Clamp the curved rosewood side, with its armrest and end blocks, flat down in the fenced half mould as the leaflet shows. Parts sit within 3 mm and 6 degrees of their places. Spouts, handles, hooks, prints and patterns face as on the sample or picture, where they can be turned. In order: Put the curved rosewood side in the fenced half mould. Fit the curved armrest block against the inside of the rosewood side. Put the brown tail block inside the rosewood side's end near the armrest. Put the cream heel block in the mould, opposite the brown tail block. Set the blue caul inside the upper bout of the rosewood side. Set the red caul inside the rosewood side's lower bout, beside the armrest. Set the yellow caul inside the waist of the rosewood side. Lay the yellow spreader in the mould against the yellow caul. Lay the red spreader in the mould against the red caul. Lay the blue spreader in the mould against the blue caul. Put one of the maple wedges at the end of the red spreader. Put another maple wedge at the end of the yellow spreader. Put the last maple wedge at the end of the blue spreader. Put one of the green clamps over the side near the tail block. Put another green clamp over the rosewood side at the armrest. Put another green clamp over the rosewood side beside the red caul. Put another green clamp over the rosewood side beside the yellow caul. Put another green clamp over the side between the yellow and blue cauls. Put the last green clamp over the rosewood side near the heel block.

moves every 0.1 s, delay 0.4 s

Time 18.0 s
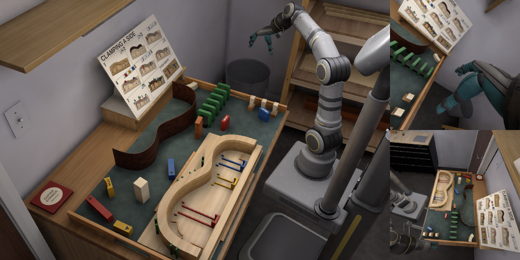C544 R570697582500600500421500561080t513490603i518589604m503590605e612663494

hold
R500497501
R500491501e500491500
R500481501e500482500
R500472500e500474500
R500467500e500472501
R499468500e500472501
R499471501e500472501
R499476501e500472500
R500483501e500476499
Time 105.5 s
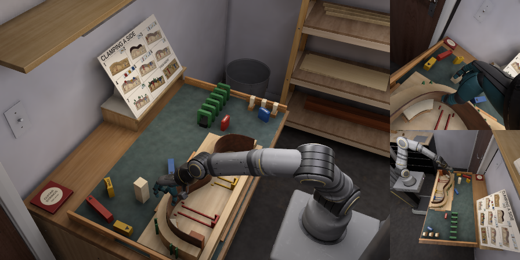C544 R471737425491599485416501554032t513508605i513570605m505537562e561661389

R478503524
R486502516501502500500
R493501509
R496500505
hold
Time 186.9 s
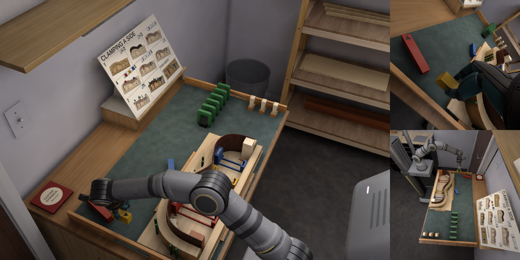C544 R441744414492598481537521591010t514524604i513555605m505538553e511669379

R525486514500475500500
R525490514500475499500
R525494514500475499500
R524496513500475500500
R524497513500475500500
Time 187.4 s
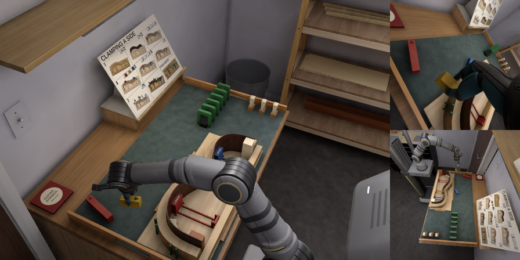C544 R451733419498598479505521598010t514524604i513555605m505538553e524658378

R525498513500475500500
R525498514500475500500
R525499514500475500500
R524499514500475500500
R524498514500475500500
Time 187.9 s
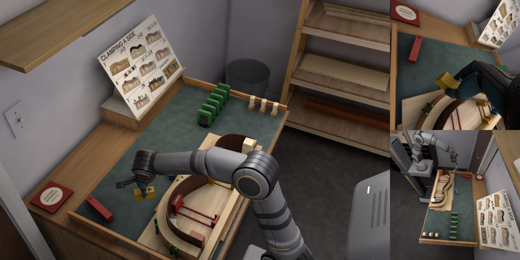C544 R461731424506598480471521593010t514524604i513555605m505538553e534652377

R525498514500475500500
R525498513500475500500
R525499513500475500500
R524499513500475500500e519501509
R524499513500474500500
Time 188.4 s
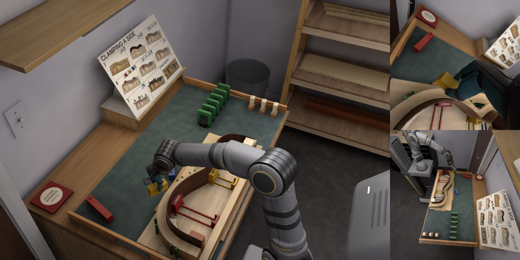C544 R471731430512598483440521577010t514524604i513555605m505538553e543649377

R525499513500474500500t501519494
R525498513500474500500
R525498513500475500500
R524498513500475500500
R525499513500475499500
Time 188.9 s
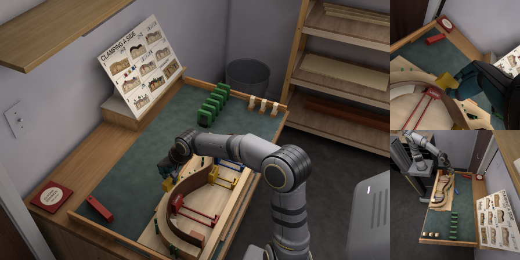C544 R482730435517598489417521551010t514524604i513555605m505538553e550650380

R525499513500474499500
R525499513500474500500
R525499513500475500500
R525499513500475500500
R525499512500475500500e516514518
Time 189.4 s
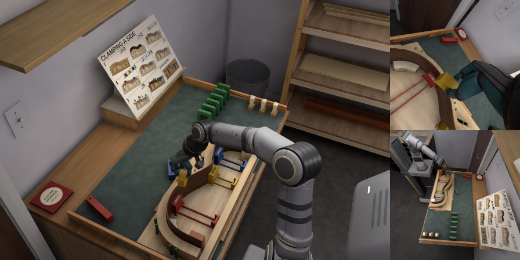C544 R492730440521598496404521519010t514524604i513555605m505538553e557652385

R525499513500475500500
R525499513500475500500
R525499513500475499500
R525499512500475499500
R525499513500475499500
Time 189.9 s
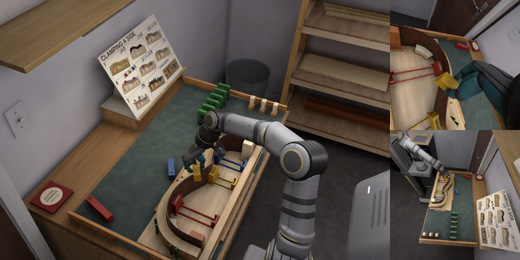C544 R503729446520598503403520484010t514524604i513555605m505538553e564657392

R525499513500475500500
R525499513500475500500
R525501512500475500500
R525504512500475499500
R525508512500475499500
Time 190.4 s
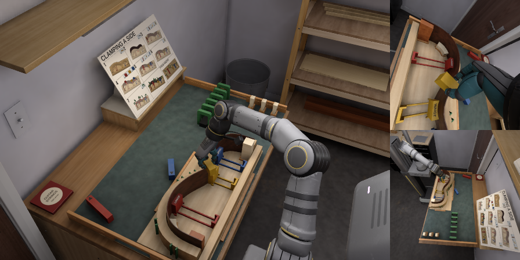C544 R513729451518598510416521451010t514524604i513555605m505538553e568663398

R524514512500476499500
R522521512500477500500
R519529510500481500500
R515536508500485500500
R510539505500490499500
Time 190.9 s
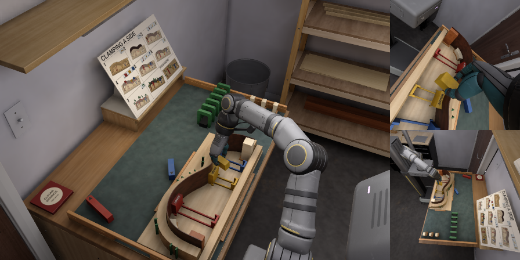C544 R524731456513598516438521424010t514524604i513555605m505538553e569669403

R505538503500494499500
R501530501
R500520500500499500500
R500511500
R500505500
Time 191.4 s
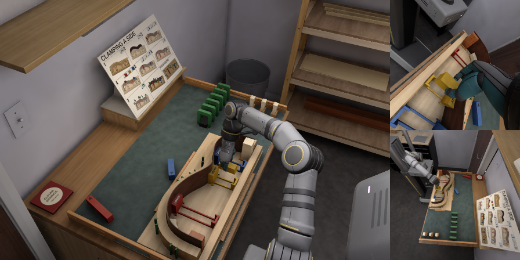C544 R530745460510598518455521413010t514524604i513555605m505538553e570676408

hold
hold
R499500499
hold
hold
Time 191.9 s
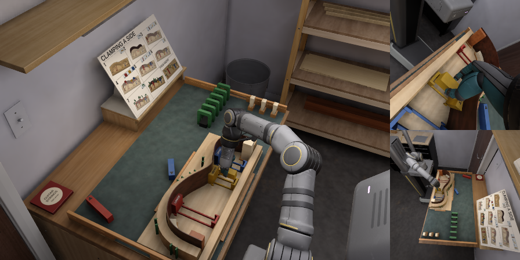C544 R530751460510598518456521413010t514524604i513555605m505538553e570678410

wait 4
R495500502498499501500
R492501503496498502500
R491503503
R493504502500499500500t500519494i503479492
R496505500503499499500
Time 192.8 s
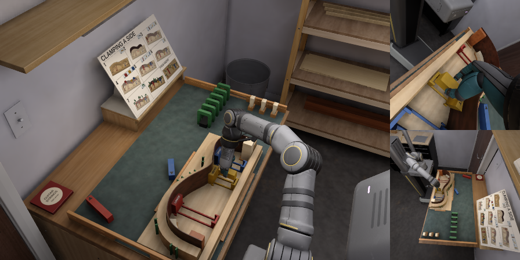C544 R529751460510598518456520412010t514524604i513555605m505538553e570678410

R498506499505500498500
R499509498506500497500
R500512498507500496500e504495497
R499515498509500495500
R499516498510500495500
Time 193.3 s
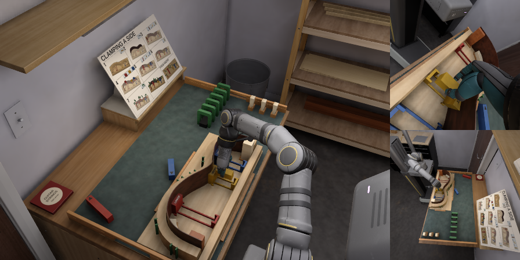C544 R527752460509598518458520412010t513523604i512554605m505538553e568680411

R498517498510500495500
R499516498509500496500
R499513498
R499508498
R498505497
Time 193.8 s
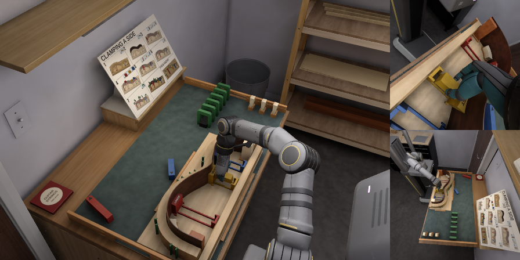C544 R527758460515594529459533415010t512523604i512554605m505538553e569678410

R497503497499500500500
R498501498494500503500
R500501502488500506500
R502502504485500508500
R502503505484500508500
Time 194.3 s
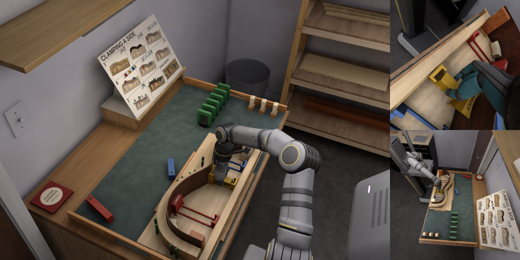C544 R527762459517593534460538417010t512523604i513554605m505538553e568677409

R500503505488500506500
R499503504492499504500
hold
hold
R499501501
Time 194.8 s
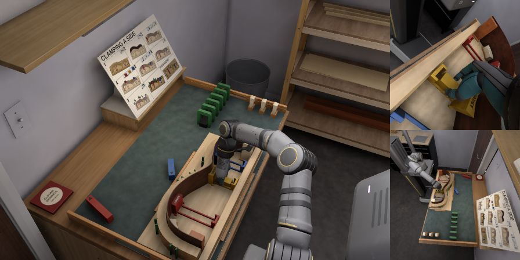C544 R527763460508598516457518412010t513523604i513554605m505538553e569686414

hold
hold
Rt501515496i503484495
R499500500t500505499i501495499
Rt500499500i500501500
R500500500t500499500i500501500
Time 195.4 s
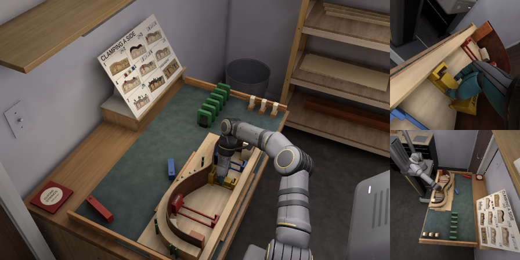C544 R527763460506599513458515411011t513522605i513555606m505538553e568688415

Rt500498500i500502500
Rt500498500i500502500
Rt500495500i500506500m500500501
Ri500507500m500499505
Rt500498500i500505500m500498506
Ri500501500m500499506
Rm500500505
R499499500t499500500
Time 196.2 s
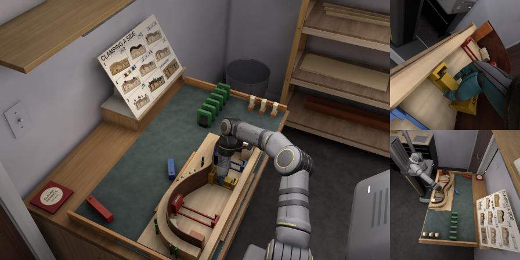C544 R527764460507599513458515411019t513517605i513561606m505537554e568688414

R499495500
R499490500t500498500i500502500m500500501
R499481500t500497500i500503500
R499471500
R496459499500500501500i500501500
